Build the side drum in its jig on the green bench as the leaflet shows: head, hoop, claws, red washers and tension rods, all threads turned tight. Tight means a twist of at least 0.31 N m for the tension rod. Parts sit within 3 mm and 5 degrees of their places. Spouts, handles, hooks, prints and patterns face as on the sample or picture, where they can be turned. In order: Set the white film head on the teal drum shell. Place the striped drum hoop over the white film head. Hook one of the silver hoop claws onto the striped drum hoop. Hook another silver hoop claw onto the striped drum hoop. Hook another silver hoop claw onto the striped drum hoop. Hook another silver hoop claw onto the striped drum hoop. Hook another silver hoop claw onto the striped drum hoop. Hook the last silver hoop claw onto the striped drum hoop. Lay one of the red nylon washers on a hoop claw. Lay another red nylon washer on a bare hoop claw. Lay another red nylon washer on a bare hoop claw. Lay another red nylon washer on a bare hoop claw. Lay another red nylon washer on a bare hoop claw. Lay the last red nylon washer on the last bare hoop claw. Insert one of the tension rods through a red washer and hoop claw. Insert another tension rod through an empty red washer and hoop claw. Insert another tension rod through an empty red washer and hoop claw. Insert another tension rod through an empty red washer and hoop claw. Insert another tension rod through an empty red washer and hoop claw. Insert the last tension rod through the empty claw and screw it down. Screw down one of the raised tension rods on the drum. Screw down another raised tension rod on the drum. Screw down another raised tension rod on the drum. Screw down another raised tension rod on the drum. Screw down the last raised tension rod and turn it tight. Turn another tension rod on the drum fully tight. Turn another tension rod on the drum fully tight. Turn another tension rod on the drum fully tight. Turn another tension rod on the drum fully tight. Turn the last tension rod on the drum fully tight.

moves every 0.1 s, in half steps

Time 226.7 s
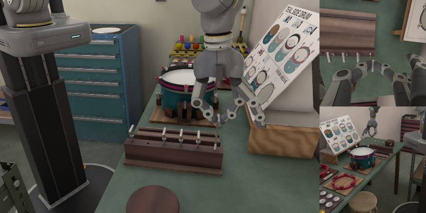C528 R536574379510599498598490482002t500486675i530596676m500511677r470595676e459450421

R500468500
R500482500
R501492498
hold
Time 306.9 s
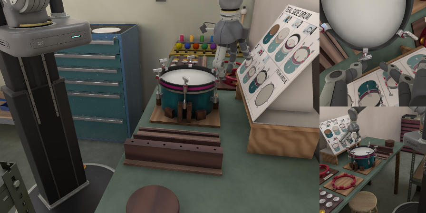C528 R556570449507599508563489577032t500473675i530622659m500528678r470622659e466450439

R451500536t500496501
R483500561
R516500568
R545502549
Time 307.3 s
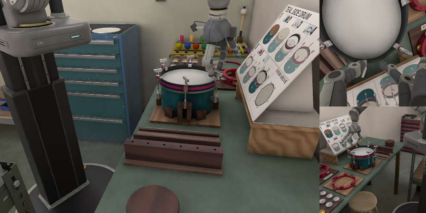C528 R551570459507599508564489576038t500467676i530622659m500528678r470622659e465446443

R563500522
R557500483t500503500
R539500452
R503500435t500502500
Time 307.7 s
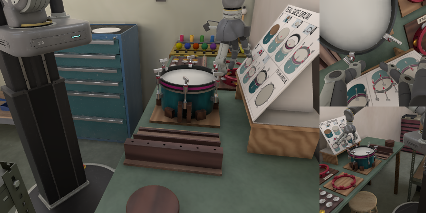C528 R563570458506599508564490576035t500470676i530622659m500528678r470622659e471455444

R471500437
R445500462t500499500
R436500493t500498500
R453500524
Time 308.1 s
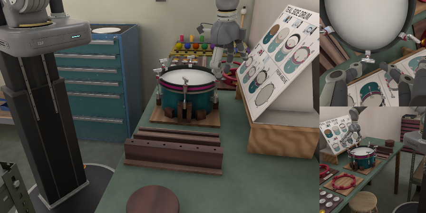C528 R555570449507599508563489577033t500472676i530622659m500528678r470622659e465448439

R473500542t500497500
R493500541
R503502526
R505502485504500497500
